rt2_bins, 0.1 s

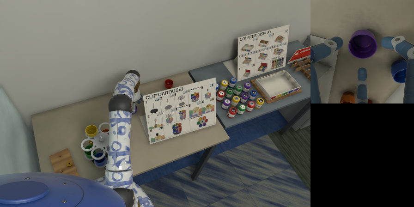R 602 -252 67, 0 0 -100, 97 -25 0, 70, tips 0 -43 146, 37 21 147, -37 21 147. Base. Camera -193 41 1298, 51 -28 -82, -39 -92 7

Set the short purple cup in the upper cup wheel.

0 129 128 125 128 128 129 132 128 129 128 127 128 128 129 128 128 128 128 128
